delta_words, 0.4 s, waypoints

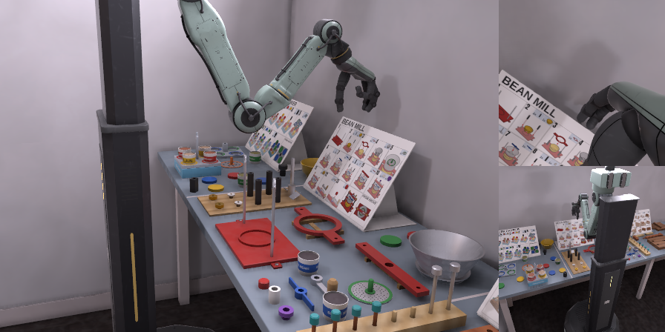R 342 259 1536, -1 100 0, 95 1 31, 76, tips 19 8 149, 31 104 150, 8 104 150, -13 48 80. Base. Camera 600, 1 29 96, 100 -2 0

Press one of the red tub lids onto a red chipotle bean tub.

R right 77 down 10 near 127 cw 6 close 1t500500500i500500500m500500500r500501500 B500500500
